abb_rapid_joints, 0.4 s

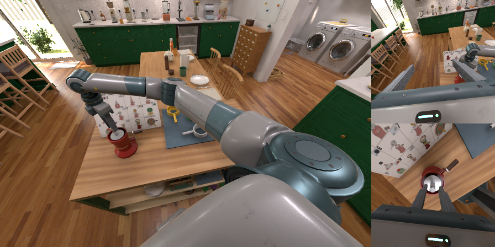R joints 78 7 -73 71 -106 100 131, 684 20 224, 0 0 -100, -94 -35 0, 38. L joints 87 69 -38 133 77 -85 -136, 562 324 616, 85 -23 -47, -28 -96 -3, 128. Torso joints 778. Base. Head -36 48. Camera 120 -44 721, 54 -39 -75, -59 -81 0
T_ROB_R: MoveAbsJ [78.1,6.8,-73.3,71.3,-106.3,100.2,131.1], vmax, fine, tool0;
T_ROB_R: g_MoveTo 37.9;
T_ROB_L: MoveAbsJ [87.1,68.5,-37.8,132.6,76.9,-84.9,-136.1], vmax, fine, tool0;
T_ROB_L: g_MoveTo 128.0;
Set_torso [778.1];
Set_base [0.0,0.0,0.0];
Set_head [-35.9,48.1];

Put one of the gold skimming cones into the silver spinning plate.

T_ROB_R: MoveAbsJ [82.4,13.8,-75.7,75.8,-101.9,101.1,125.9], vmax, fine, tool0;
T_ROB_L: MoveAbsJ [87.3,68.4,-37.8,132.5,76.9,-85.1,-136.0], vmax, fine, tool0;
Set_base [0.0,0.1,0.0];
Set_head [-35.8,48.0];
